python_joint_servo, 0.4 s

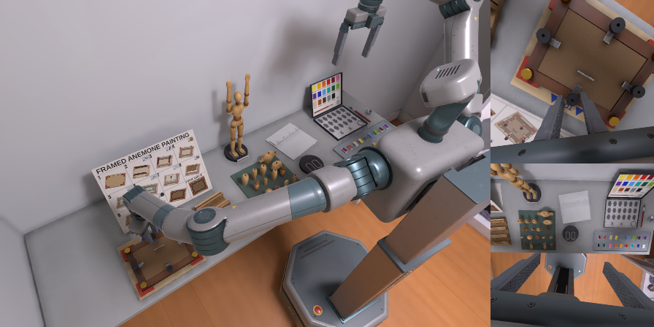R joints 138 18 -93 94 -43 99 -102, 442 -22 601, 0 0 -100, 0 -100 0, 128. L joints 34 87 -59 67 98 -67 -157, 390 815 51, 0 0 -100, -72 70 0, 34. Torso joints 689. Base. Camera -229 780 1132, 56 -33 -76, -46 -89 5
right.servo_j([2.411, 0.319, -1.617, 1.635, -0.755, 1.727, -1.777])
right.gripper.move(0.128)
left.servo_j([0.598, 1.518, -1.023, 1.170, 1.702, -1.165, -2.733])
left.gripper.move(0.034)
torso.move(0.689)
base.move(0.000, 0.000, 0.000)

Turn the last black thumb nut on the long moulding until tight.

left.servo_j([0.590, 1.517, -1.013, 1.171, 1.699, -1.164, -2.019])
